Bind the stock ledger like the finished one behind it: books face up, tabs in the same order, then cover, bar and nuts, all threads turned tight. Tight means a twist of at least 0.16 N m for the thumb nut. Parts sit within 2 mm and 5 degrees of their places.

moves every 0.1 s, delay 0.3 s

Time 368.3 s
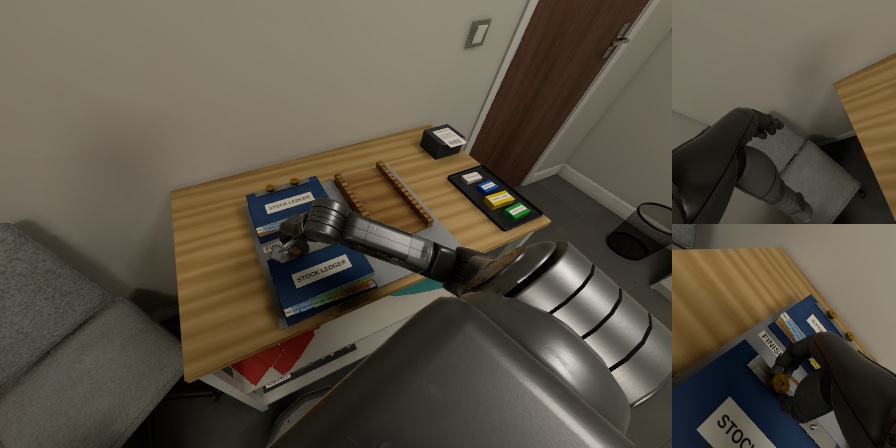C551 R477646352500600500430500571018t503532622i528563625m510568625r491540558l478541553e569615318 L385557312500600500562500421096t515512623i521394624m504394625r487393622l472396602e378554233 E462550

R500499499500465500500t508495502i497507500m497503501r499501504l500500503
R501499500500460500500t507498502i498503501m498499501r499500504l500500503
R501498500500462501500t505499501m499497500r500500503l500500503
R500498500500474501500i499499501r500500502
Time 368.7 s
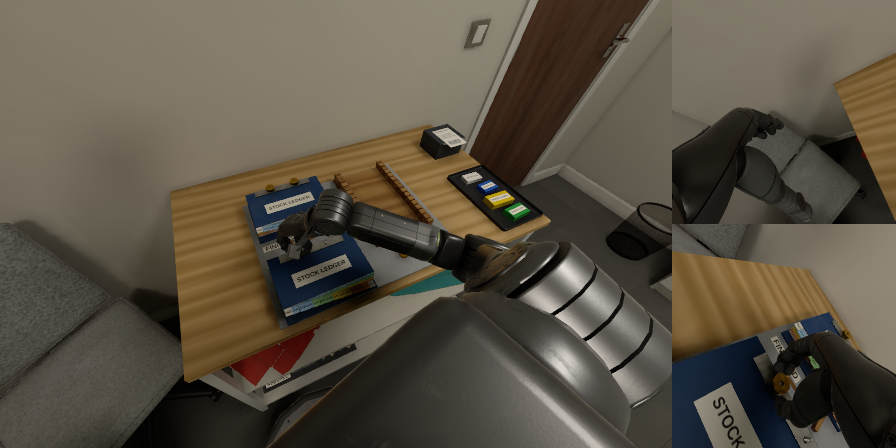C550 R477647352501600500410501544032t509525623i525570624m508573625r490541560l478540555e574609323 L385557312500600500562500421096t515512623i521394624m504394625r487393622l472396602e378554233 E462550

Rt502500500i499499500m499499500r500500502l501500502
Rr500500502
Rr500500502
Rl500499501
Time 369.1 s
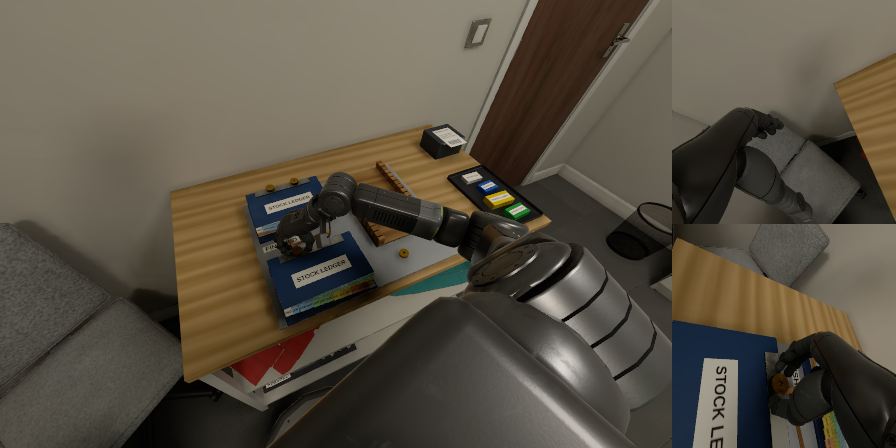C551 R477646352500600500400500509031t514524624i524570626m507570625r490541563l478540558e574603328 L385557312500600500562500421096t515512623i521394624m504394625r487393622l472396602e378554233 E462550

hold
R501499499
Rt500505500i500495500m500495500
hold
Rt500505500i500495500m500495500
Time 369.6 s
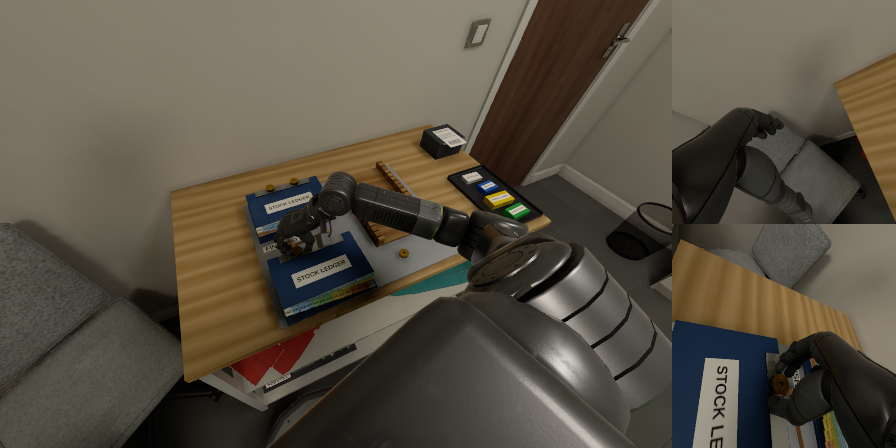C551 R477646352500600500400500509031t515524624i524569625m506570625r490540566l478539559e574603328 L385557312500600500562500421096t515512623i521394624m504394625r487393622l472396602e378554233 E462550

Rt500504500i500495500m500499500
Rt500499500i500497500
Rt502514496i499493498m500492497r500500499l501500499
Rt503529489i498487495m499485494r500500497l501500497
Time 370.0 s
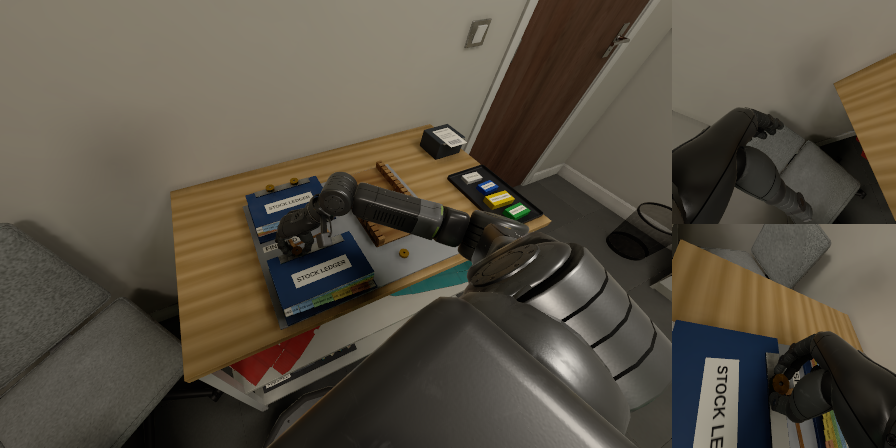C551 R477646352500600500400500509022t515528625i524564626m506567626r490540566l478539559e575603328 L385557312500600500562500421096t515512623i521394624m504394625r487393622l472396602e378554233 E462550

Rt503529489i498486495m499485494
R501499499500512500500t503528489i498486495m500484494r500500497l501500497
R501499499500531500500t503528489m500484493r500500497e500516485
R501499499500548500500t504529488i497486495l501501498
R501499499500555500500t506530488m499482492r500500497l500500498
R501498501501549500500t510533486i496484494m499480491l500500498
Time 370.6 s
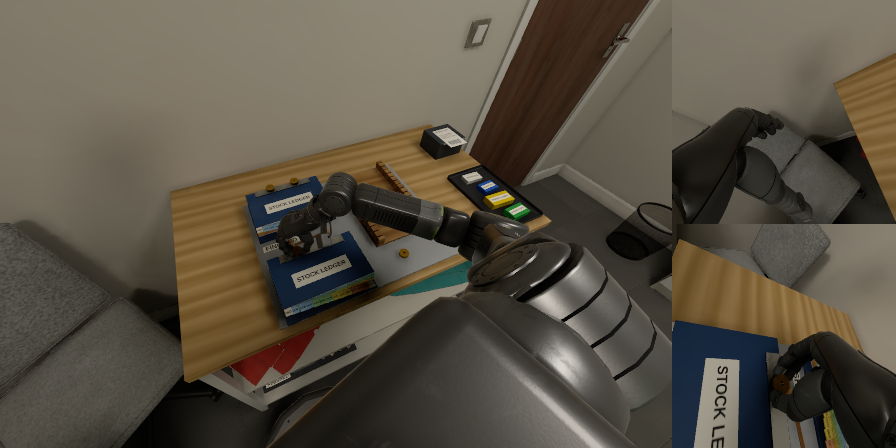C551 R477646352500600500402500519018t514531624i525562625m506565626r490540562l479539556e575605326 L385557312500600500562500421096t515512623i521394624m504394625r487393622l472396602e378554233 E462550

R502498502501530500500t515535483i496483493m499477489r500501497l500500498
R503498503t520536482m499475487l500501498
Rt523536482m498474487
Rt524536482r499501499l500501499
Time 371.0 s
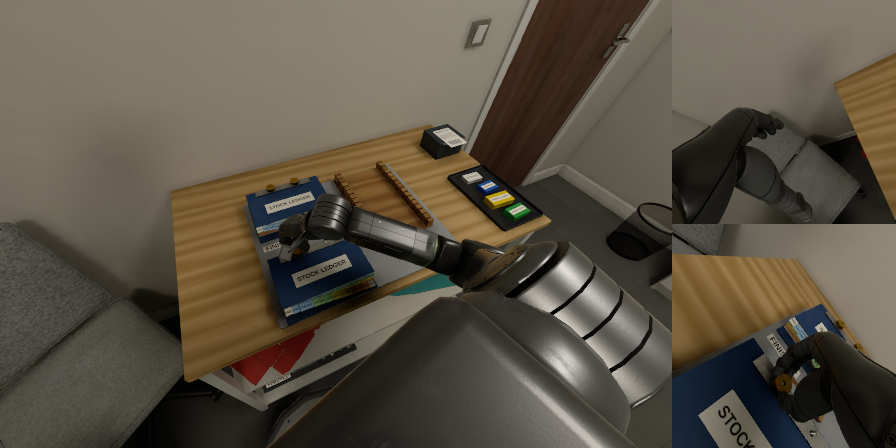C550 R477646352499600499429500571014t503534622i525559624m506567626r490540559l479540554e570615319 L385557312500600500562500421096t515512623i521394624m504394625r487393622l472396602e378554233 E462550

R502498502500500499500t518530488i494488495m493477490r500501499
R502498501500494499500t507512497i497494498m497491497
R501498500500487499500t497500499i500497499m500501500r500499501l500499500
R502499500500484500500t498500499i501498499m502502500r500499501
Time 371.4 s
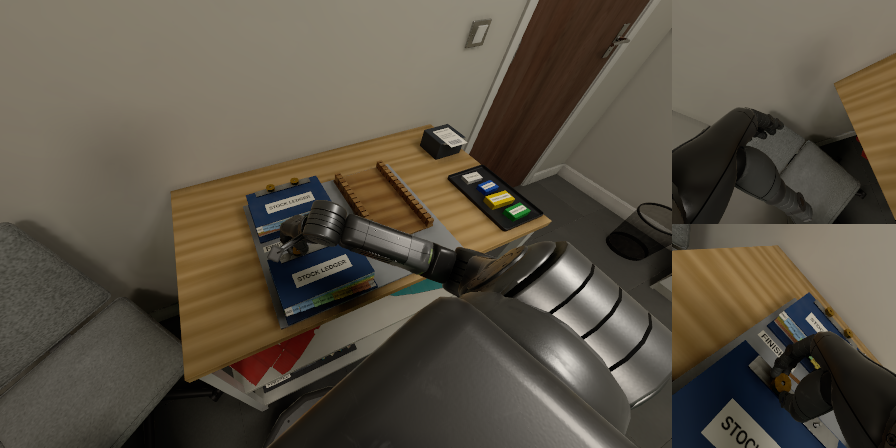C551 R477646352499600500436499577013t504534622i528559624m512567626r490541557l478541552e568617317 L385557312500600500562500421096t515512623i521394624m504394625r487393622l472396602e378554233 E462550

R502499500500484500500t498499499i500498499m501502500
R501498499500484500500i499499499m501503500
R500497499500484500500t501495500i499503499m500505499r500500501l501500501
R500494499500486500500t506490501i499508499m497507499r500499503
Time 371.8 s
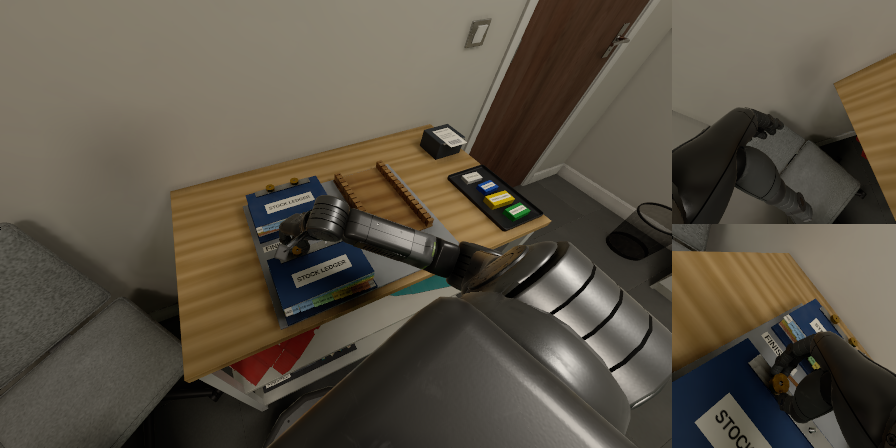C551 R477646352500600500427500568017t503532622i528562625m512568626r490541557l478540552e571614319 L385557312500600500562500421096t515512623i521394624m504394625r487393622l472396602e378554233 E462550

R501491499500489500500t509491502i497510500m496503500r500499505l501499505
R501487499500492500500t508495502i497507501m496499500l500499504
R500483499500493500500t505498501i497501501m497497500
R501482503498493501500t503500501m498498500r500500502l500500502
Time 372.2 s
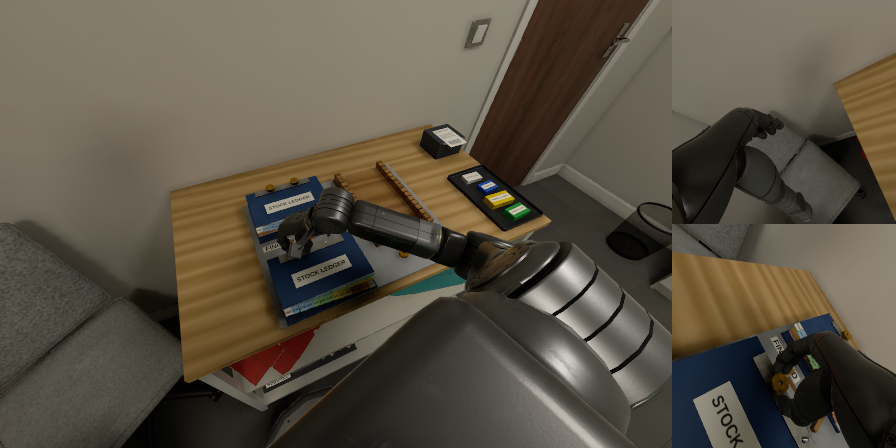C551 R477646352500600500415500552028t505527622i527566624m512573625r490540559l479540552e573610322 L385557312500600500562500421096t515512623i521394624m504394625r487393622l472396602e378554233 E462550

R504484507495492502500r500500502
R519487513494491504500r500500502l500500502
R535489516494489504500t501500500r500500502l500500502
R549493516495489504500
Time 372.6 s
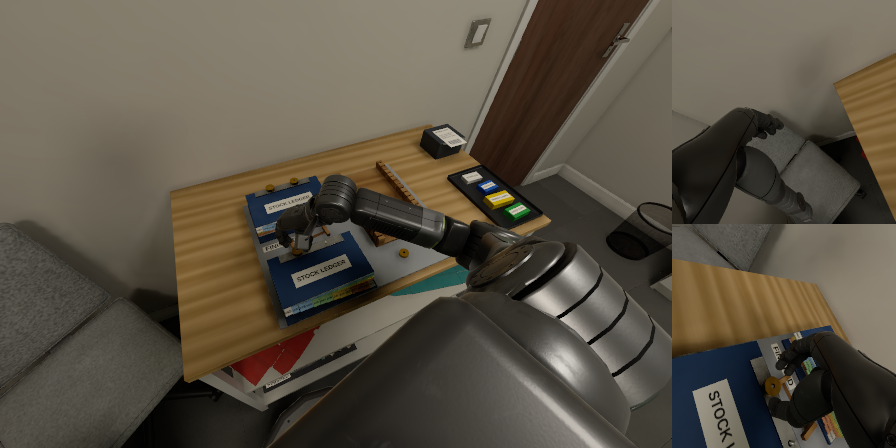C551 R477640353500600499410500543035t513522624i524572625m507572625r490540563l479539557e574606326 L385557312500600500562500421096t515512623i521394624m504394625r487393622l472396602e378554233 E462550

R553496514496489503500
R555500512498491502500
R554502511499492502500
R554504509500492501500e531467487
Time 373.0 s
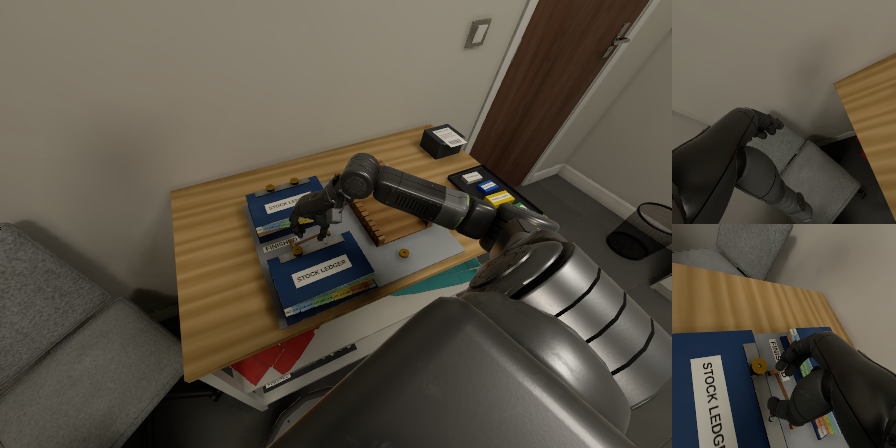C551 R489636358496600491405499530035t515522625i524571625m507572625r490540566l478539559e586596327 L385557312500600500562500421096t515512623i521394624m504394625r487393622l472396602e378554233 E462550

R554504507500492501500
R554506505501492500500
R554508503502492499500e519485482
R554511500503492499500
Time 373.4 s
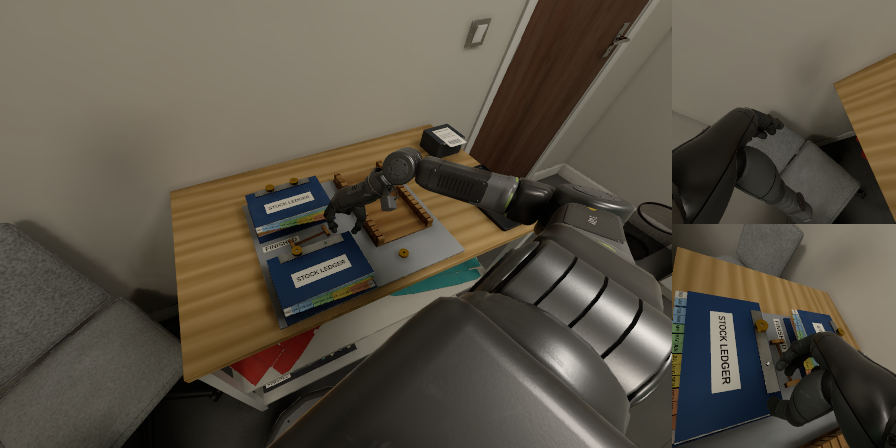C551 R510637363494599489402496519035t515522625i524571625m507572625r490540566l478539559e600581323 L385557312500600500562500421096t515512623i521394624m504394625r487393622l472396602e378554233 E462550

R553513497504491499500
R549516492505491498500
R542518488505491497500
R529517484505493496500
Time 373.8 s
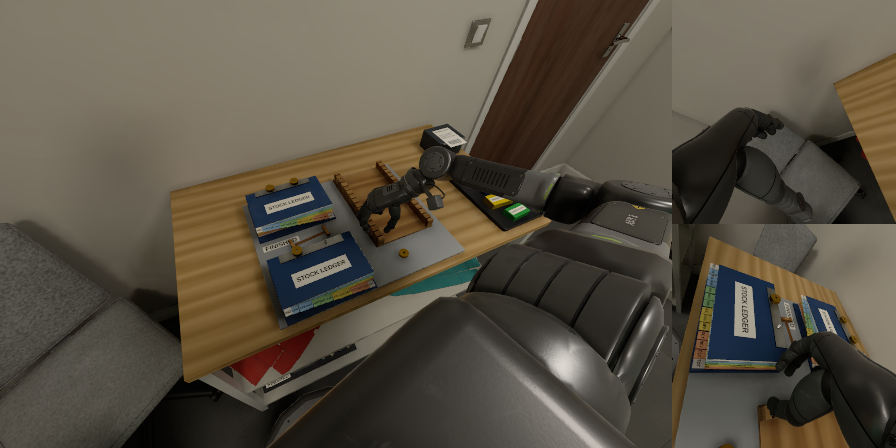C551 R531640365495599491400496508035t515522625i524571625m507572625r490540566l478539559e608575315 L385557312500600500562500421096t515512623i521394624m504394625r487393622l472396602e378554233 E462550

R517515484504494497500
R507509489
R501503495501499499500
hold
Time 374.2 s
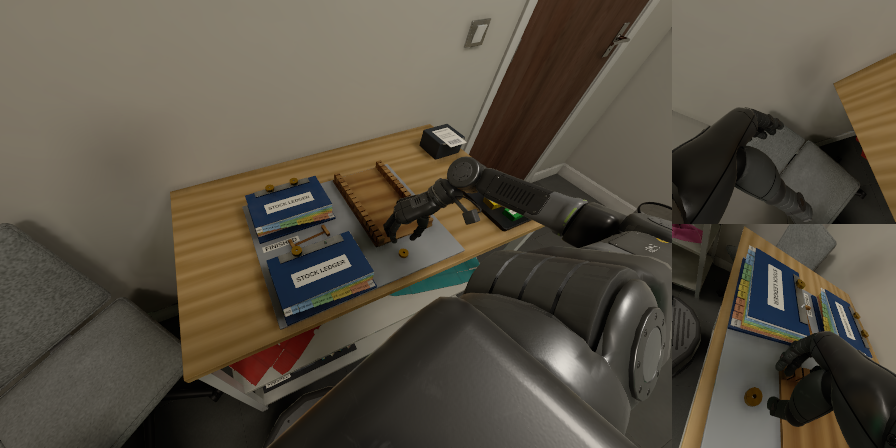C551 R548647362498600498400498497035t515522625i524571625m507572625r490540566l478539559e612581304 L385557312500600500562500421096t515512623i521394624m504394625r487393622l472396602e377554233 E462550

hold
hold
hold
hold
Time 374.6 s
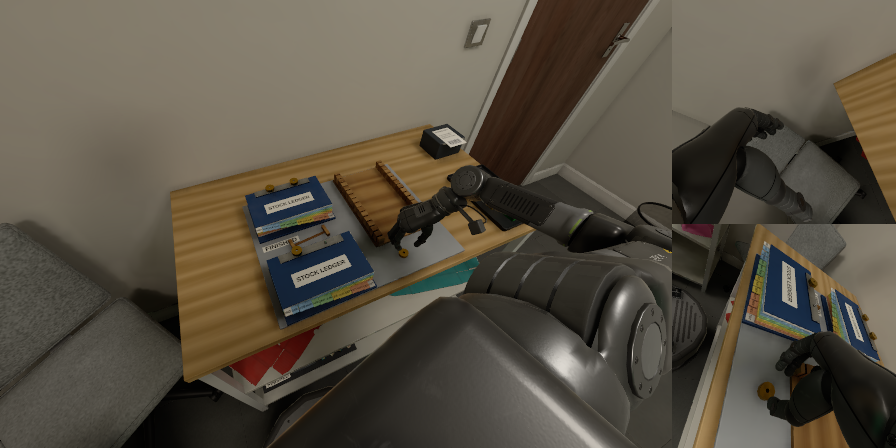C550 R550649360500600500400500494035t515522625i524571625m507572625r490540566l478539559e613582301 L385557312500600500562500421096t515512623i521394624m504394625r487393622l472396602e378555233 E462550

R499499499
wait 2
R499507502
R499515503e496501508
R500519503
R500518501
R500514500
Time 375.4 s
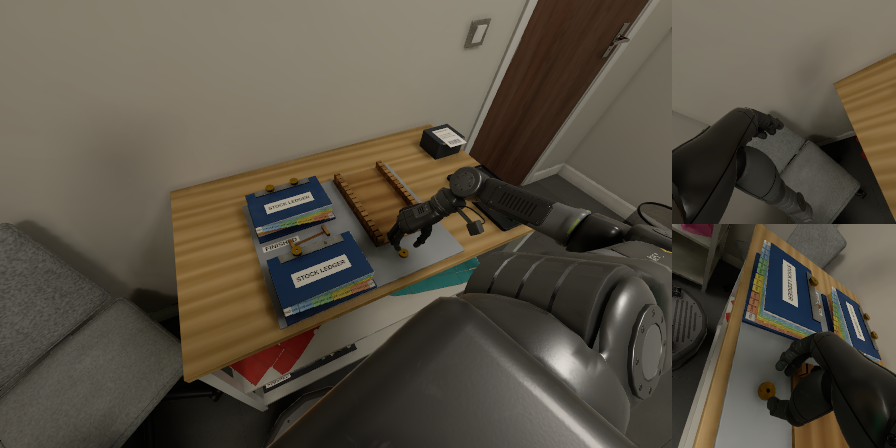C550 R550651360500600500400500494035t515522625i524571625m507572625r490540566l478539559e613583302 L385557312500600500562500421096t515512623i521394624m504394625r487393622l472396602e378554233 E462550

R499510499
R499508499
R499507499
R500504499
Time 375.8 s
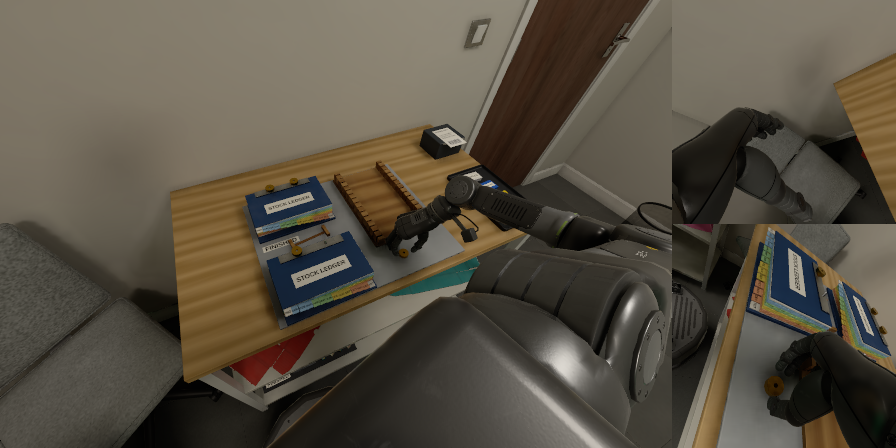C551 R550658361500600500400500494035t515522625i524571625m507572625r490540566l478539559e611584303 L385557312500600500562500421096t515512623i521394624m504394625r487393622l472396602e378555233 E462550

hold
hold
hold
Rt500503500i500497500m500497500
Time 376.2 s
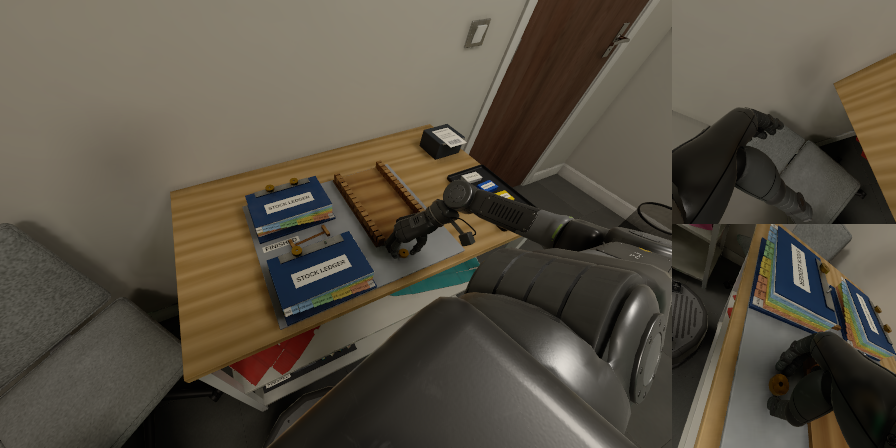C551 R550661361500600500400500494035t515522625i524571625m507572625r490540566l478539559e610586303 L385557312500600500562500421096t515512623i521394624m504394625r487393622l472396602e378555233 E462550

Rt500505500i500495500m500492500
Rt500505500i500495500m500495500
Rt500505500i500495500m500495500
Rt500505500i500495500m500496500
Rt500501500i500499500m500499500
Rt501515496i499494498m499494497r500501499l501500499
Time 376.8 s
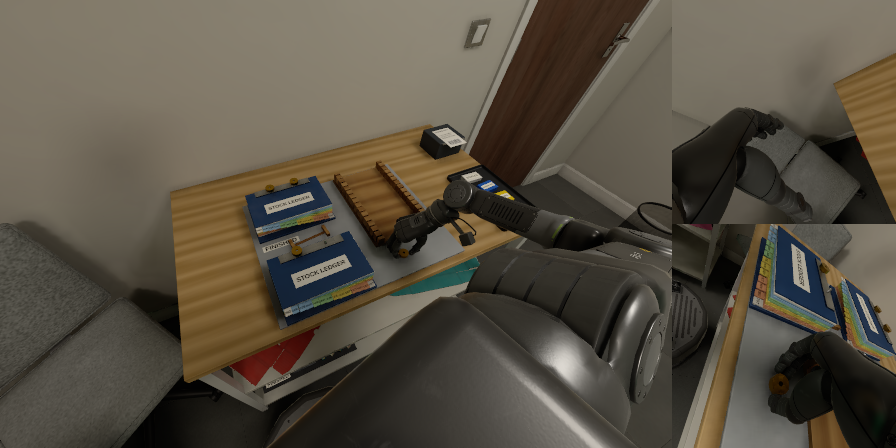C550 R550661361500600500400500494025t515526625i524567625m507566625r490540566l478539559e610586303 L385557312500600500562500421096t515512623i521394624m504394625r487393622l472396602e378555233 E462550

Rt503527489i498488495m499488494r500500497l501500497
R499497499t503529488i498486495m499487494
R499487499t503527490i498485495m499487495r500500497l501500497
R499476499500499500500t503525491i498484495r500500497
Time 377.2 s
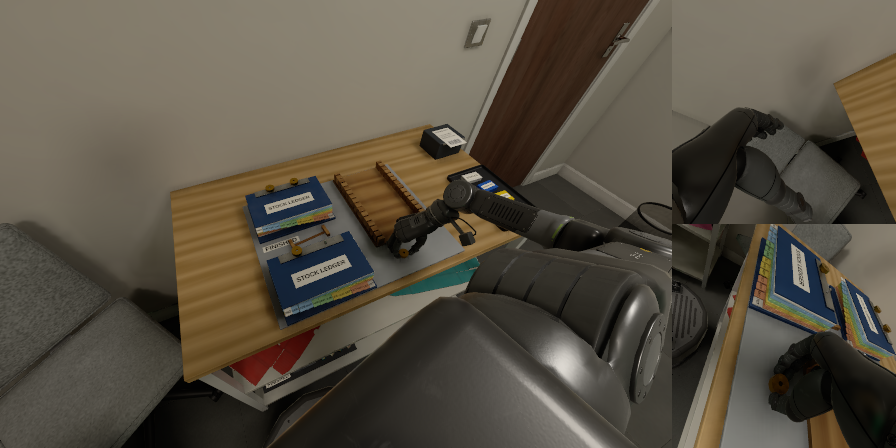C550 R550661361500600500400500494020t515529624i524564625m506564625r490540565l479539559e610586303 L385557312500600500562500421096t515512623i521394624m504394625r487393622l472396602e378555233 E462550

R499471500500497500500m500487495l500500498
R499473500499495500500t503524491i497486495m500489495r499500497l500500498
R497482502497490501500t502523492i497487496m500490496l500500498e498488515
R495491503496484502500t502521493i498488496r500501497l500501498
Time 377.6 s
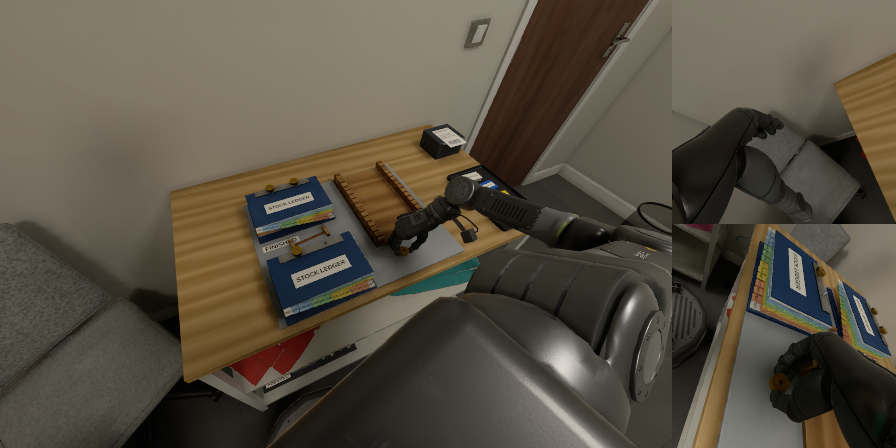C551 R550655361500600500400500493018t515530624i524564625m505563625r491540561l480539555e612583303 L385557312500600500562500421096t515512623i521394624m504394625r487393622l472396602e377555233 E462550

R491496504496481503500t502520493m500491496
R487495503496480503500l500501499
R483493501497480503500t502519494i498489497m500491497r499501499l500501499
R478490500498479502500
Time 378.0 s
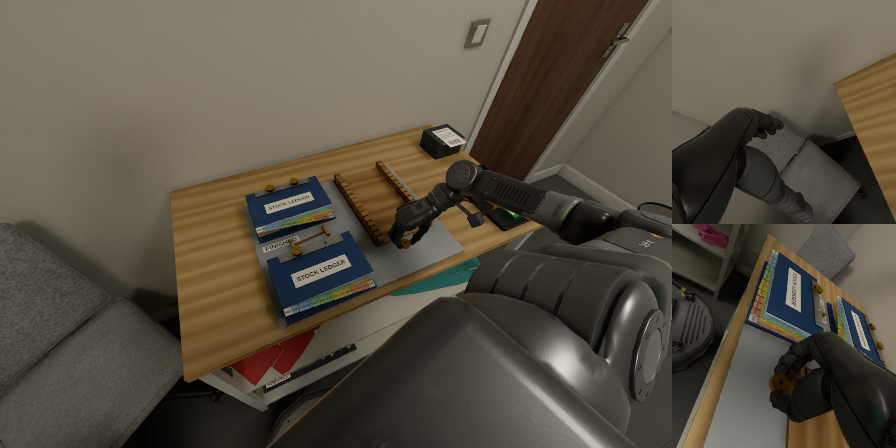C550 R549649362498600496403497478018t515530624i524564625m506563625r490540558l479540553e609579311 L385557312500600500562500421096t515512623i521394624m504394625r487393622l472396602e377554233 E462550

R472488499499479502500
R466486498500479502500r500502499l500501499
R460484497501479502500
R453481496502479502500t501518494m500492496
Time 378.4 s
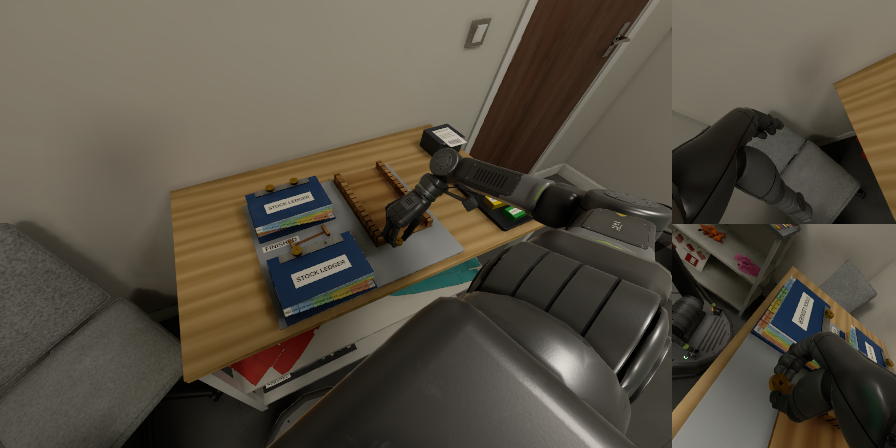C551 R541647362497600491413493451019t515530624i524564625m506563625r490541557l478541552e601582320 L385557312500600500562500421096t515512623i521394624m504394625r487393622l472396602e378554233 E462550

R447479495503480501500
R443479494504481500500m500492497
R441480495505482500500t501519494
R443482496505484499500t502520493m500491496
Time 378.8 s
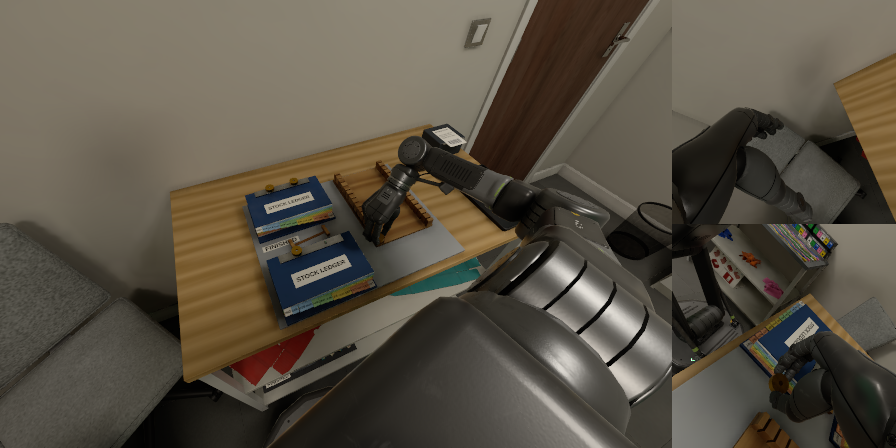C551 R525641361496600492430492429019t515530624i524564625m506563625r490543556l478542551e588591328 L385557312500600500562500421096t515512623i521394624m504394625r487393622l472396602e378554233 E462550

R450487498504488499500
R459493500504491499500e460500516
R475501500503494500500e477496511
R490507500e491496506
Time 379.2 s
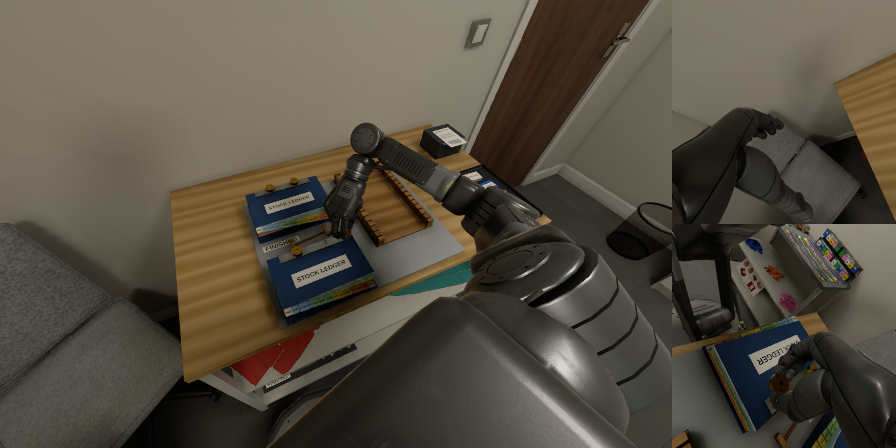C551 R503634360499600497449497414019t514530624i524564625m506563625r490543556l478542551e568596337 L385557312500600500562500421096t515512623i521394624m504394625r487393622l472396602e378554233 E462550

R499507499e498500501
Ri498488496e499499501
R500499499500500500500
hold
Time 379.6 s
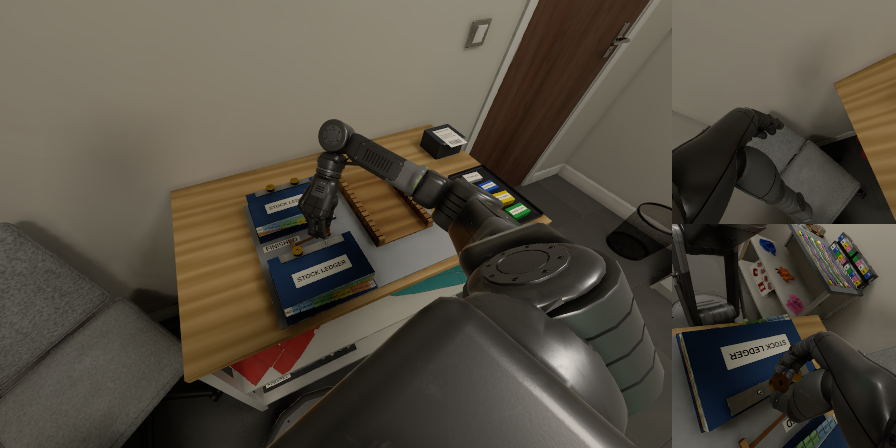C551 R495635360500600500456500410019t515530624i524564625m507563625r490543556l478542551e563595339 L385557312500600500562500421096t515512623i521394624m504394625r487393622l472396602e378554233 E462550

Rt502521493
R500502500
R501508500499500500500
R501512501498500499500
